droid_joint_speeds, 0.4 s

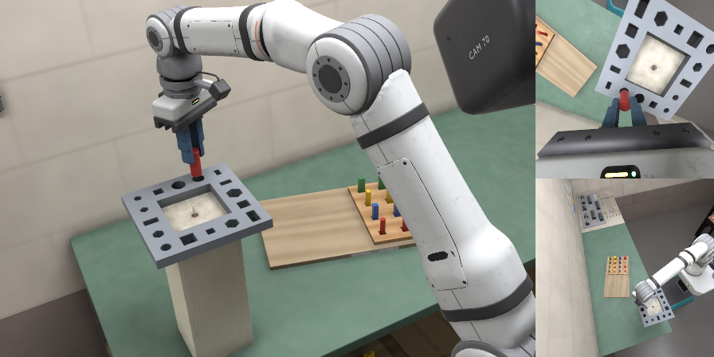R joints -11 32 71 0 77 -13, 659 121 1157, -1 0 -100, -41 91 1, 18. Torso joints 536. Camera -229 483 1738, 72 -41 -56, -54 -84 -7

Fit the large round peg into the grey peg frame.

[0.00, -0.01, 0.07, 0.00, -0.08, 0.02, 0.90, 0.000]
